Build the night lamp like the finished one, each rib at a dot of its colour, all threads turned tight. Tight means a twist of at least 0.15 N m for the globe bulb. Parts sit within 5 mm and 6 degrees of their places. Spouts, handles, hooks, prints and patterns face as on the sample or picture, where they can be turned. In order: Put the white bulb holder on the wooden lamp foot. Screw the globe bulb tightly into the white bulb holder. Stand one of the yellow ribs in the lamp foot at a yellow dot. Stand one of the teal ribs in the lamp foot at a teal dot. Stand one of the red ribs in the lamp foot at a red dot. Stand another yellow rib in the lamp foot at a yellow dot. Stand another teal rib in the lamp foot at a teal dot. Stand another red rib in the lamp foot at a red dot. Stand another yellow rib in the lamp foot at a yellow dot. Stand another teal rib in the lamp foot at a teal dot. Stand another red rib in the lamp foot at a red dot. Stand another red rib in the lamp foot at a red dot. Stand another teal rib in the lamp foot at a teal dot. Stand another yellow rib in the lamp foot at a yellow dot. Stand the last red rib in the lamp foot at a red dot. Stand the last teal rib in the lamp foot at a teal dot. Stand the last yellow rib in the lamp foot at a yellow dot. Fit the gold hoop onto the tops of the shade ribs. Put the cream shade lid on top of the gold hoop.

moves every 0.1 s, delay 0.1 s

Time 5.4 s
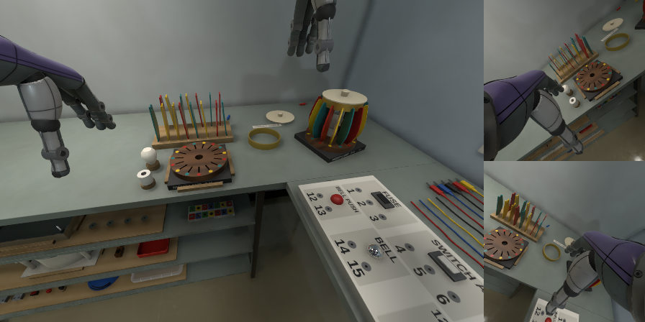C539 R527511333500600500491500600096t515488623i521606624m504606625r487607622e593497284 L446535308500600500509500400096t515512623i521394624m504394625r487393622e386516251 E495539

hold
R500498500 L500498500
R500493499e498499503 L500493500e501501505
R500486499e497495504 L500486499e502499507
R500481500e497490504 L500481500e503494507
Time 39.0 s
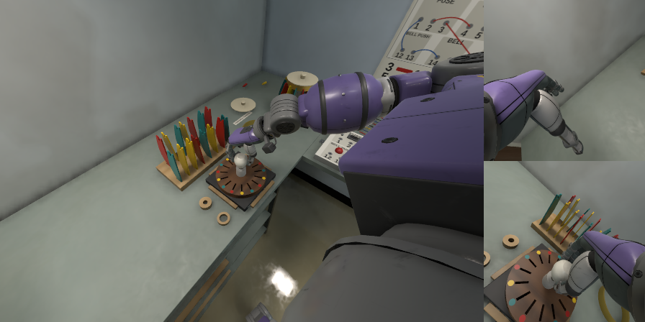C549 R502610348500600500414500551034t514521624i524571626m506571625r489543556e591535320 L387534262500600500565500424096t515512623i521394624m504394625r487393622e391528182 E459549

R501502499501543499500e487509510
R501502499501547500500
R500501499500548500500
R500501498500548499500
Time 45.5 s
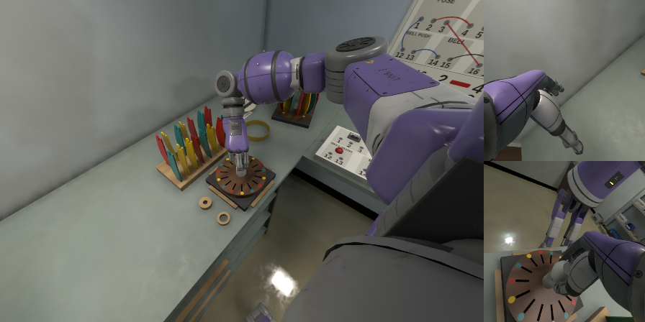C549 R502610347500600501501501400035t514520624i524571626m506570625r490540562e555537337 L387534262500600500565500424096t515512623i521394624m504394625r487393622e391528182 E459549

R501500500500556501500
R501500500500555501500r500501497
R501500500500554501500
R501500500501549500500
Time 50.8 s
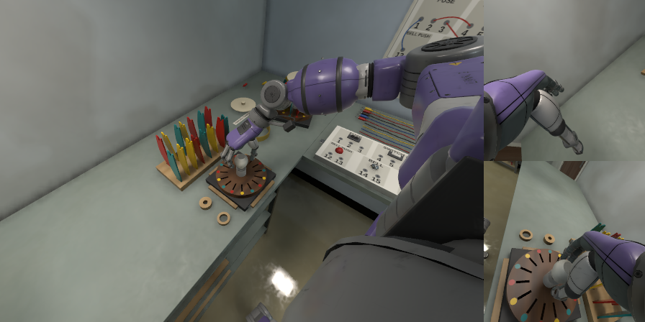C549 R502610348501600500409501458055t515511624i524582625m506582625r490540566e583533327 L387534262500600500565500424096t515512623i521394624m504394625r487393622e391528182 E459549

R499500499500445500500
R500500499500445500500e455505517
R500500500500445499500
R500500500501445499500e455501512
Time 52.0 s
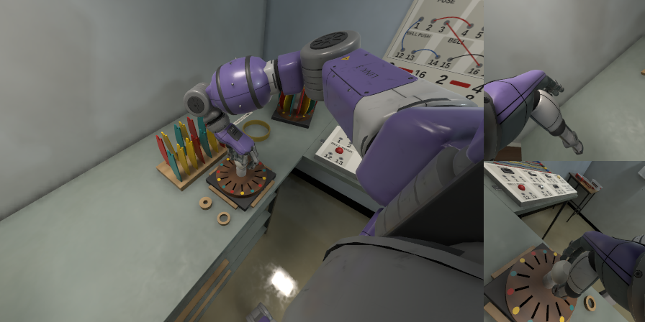C549 R502610347500600500592500460047t515515624i524578625m506578625r490540566e542535339 L387534262500600500565500424096t515512623i521394624m504394625r487393622e391528182 E459549

R500501500500498500500t500504500m500495500
Rt500504500i500496500m500495500
R500500500500508500500t500504500i500496500m500495500
R500500500500520500500t500499500i500496500m501500500
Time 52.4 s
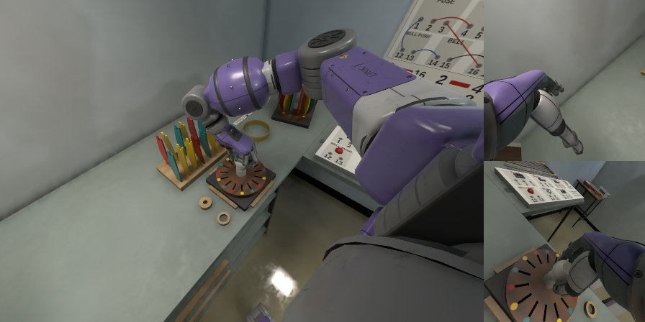C549 R502611347500600500593500463039t515519624i524573625m506573626r490540566e541534339 L387535262500600500565500424096t515512623i521394624m504394625r487393622e391528182 E459549

R500500500500534500500t500504499i499499500m500498499
R500500500500546500500t501513498i499496499m500494498r500500498e513504499
R500500500500553501500t502520496i499493498m499491497r500500497
R500500500500556501500t502515497i499494499m500493498e527502498
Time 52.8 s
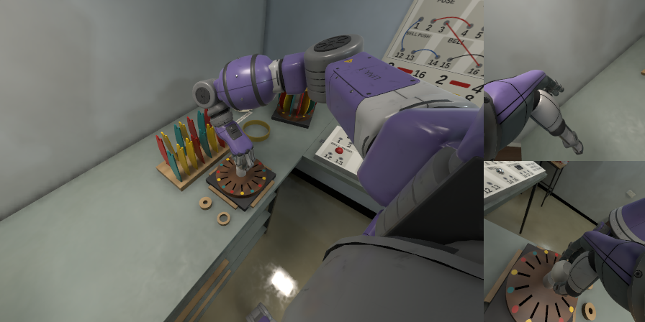C549 R502611347500600501559500419036t515520624i524572625m506571625r490540565e544536339 L387534262500600500565500424096t515512623i521394624m504394625r487393622e391528182 E459549

R500500500500555500500t502516497i499493499m500493498r500500497
R500500500500555500500t502518496i499492499m500492498r500500497
R501500500500555501500t502520495i499491498m500491497e544497490
R501500500500555501500r500500497
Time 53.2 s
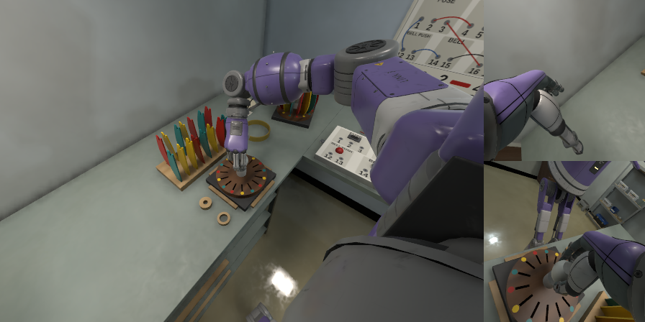C549 R502611347501600500479501402035t515521624i524571625m506571625r490540561e558537337 L387534262500600500565500424096t515512623i521394624m504394625r487393622e391528182 E459549

R501500500500555501500t503522495i498489498m500488497
R501500500501556501500r500501497
R501500499501552501500
R501500499501545501500
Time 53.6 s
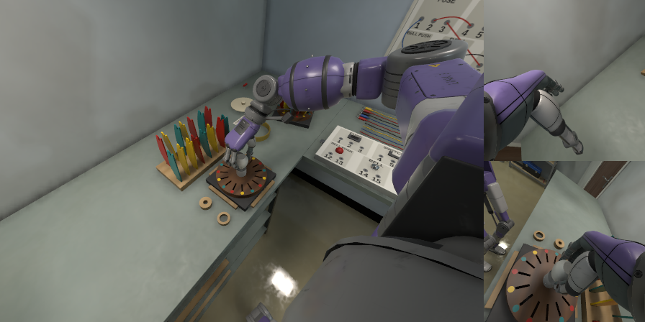C549 R502611348501600500413501450034t515522624i524572626m506571625r490541558e577535330 L387534262500600500565500424096t515512623i521394624m504394625r487393622e391528182 E459549

R501500499500541500500i498488497r500501499
R501500499500537500500
R501500499501532500500
R500500499501530500500
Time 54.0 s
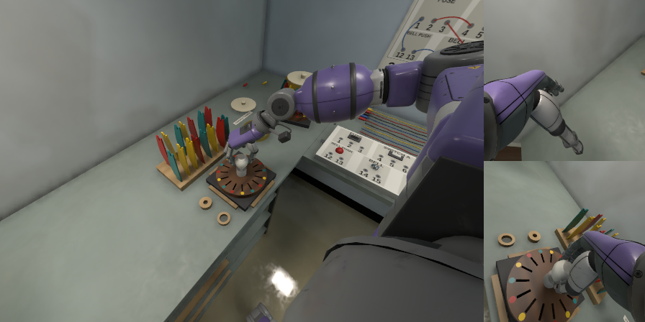C549 R502611348501600500400501507034t515522624i524572625m506571626r490542556e588533323 L387534262500600500565500424096t515512623i521394624m504394625r487393622e391528182 E459549

R500500498501530500500r500501499
R500500498501531500500
R500500499500531500500
R500500499500532500500
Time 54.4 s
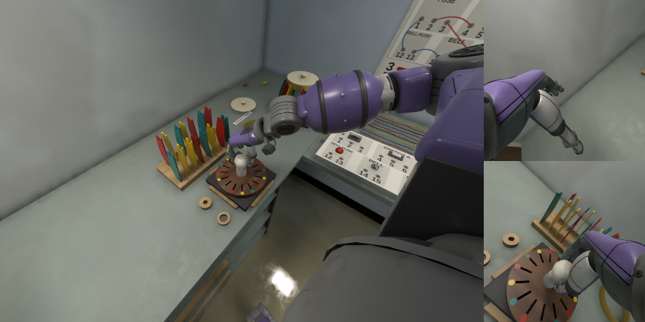C549 R502611347501600500414501552034t515522624i524572625m506571626r490543556e591533321 L387534262500600500565500424096t515512623i521394624m504394625r487393622e391528182 E459549

R500500499501539500500
R500500499501548499500e476508517
R499500499501552499500
R499500499501555499500
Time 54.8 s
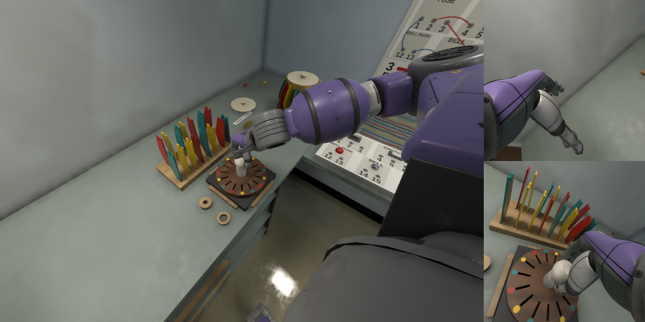C549 R502611348500600499461501592034t515522624i524572625m506571626r490543555e585536325 L387534262500600500565500424096t515512623i521394624m504394625r487393622e391528182 E459549

R499500499501556500500e450515522
R499500499501556499500
R499500499501556499500e450512514
R499500499500556499500
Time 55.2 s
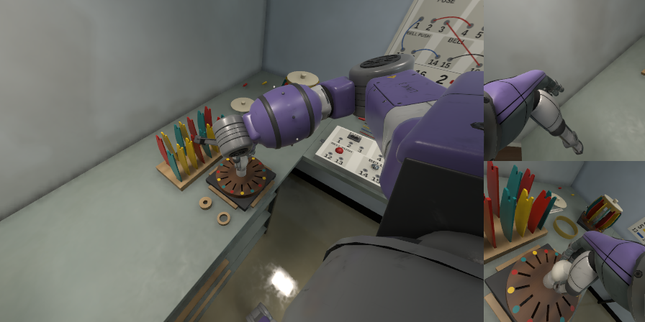C549 R502611348499600500543500591034t515521624i524571625m506570626r490543555e566542334 L387534262500600500565500424096t515512623i521394624m504394625r487393622e391528182 E459549

R499500500500547499500
R499500499500536499500
R499499499500521499500
R499499500500507499500
